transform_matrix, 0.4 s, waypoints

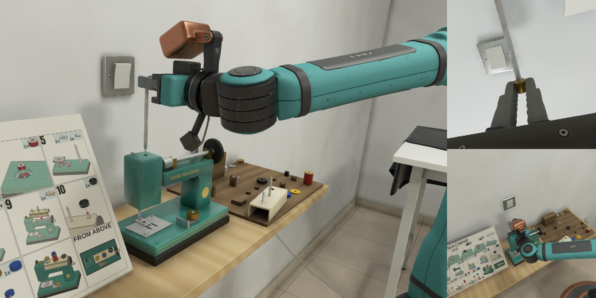R 528 403 331, 100 1 0, -1 100 0, 13. Base. Camera -19 846 405, 61 -75 -27, -76 -65 7
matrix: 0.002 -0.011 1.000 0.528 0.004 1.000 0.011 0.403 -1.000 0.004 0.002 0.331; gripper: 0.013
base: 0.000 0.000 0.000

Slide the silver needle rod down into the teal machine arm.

matrix: 0.002 -0.010 1.000 0.529 0.004 1.000 0.010 0.402 -1.000 0.004 0.002 0.257; gripper: 0.007
